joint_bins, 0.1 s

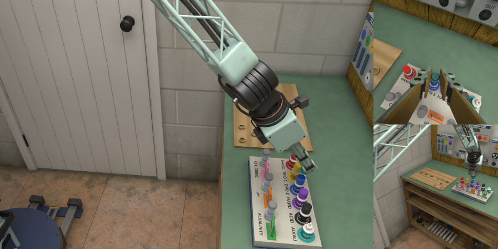R joints 3 59 80 55 14 -71, 1136 14 147, 54 18 -82, 31 -95 0, 22. Torso joints 221. Camera 887 -667 821, -9 76 -64, 99 11 0

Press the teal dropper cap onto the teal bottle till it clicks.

133 128 127 124 130 130 0 128
